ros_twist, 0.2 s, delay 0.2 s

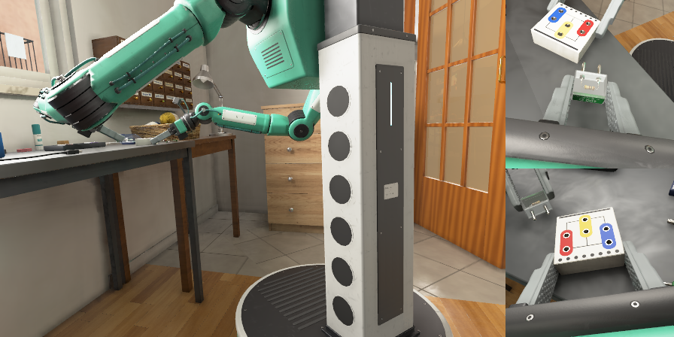R 544 363 775, 23 87 -44, 97 -26 0, 69. L 505 488 792, 7 -84 -55, -100 -9 1, 35. Camera -562 540 806, 88 -46 -15, -47 -88 -5

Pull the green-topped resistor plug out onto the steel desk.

right_twist: {linear: {x: 0.000, y: 0.000, z: 0.000}, angular: {x: 0.00, y: 0.00, z: 0.00}}
right_gripper: {position: 0.059}
left_twist: {linear: {x: -0.003, y: 0.002, z: -0.041}, angular: {x: 0.00, y: 0.00, z: 0.00}}
left_gripper: {position: 0.025}
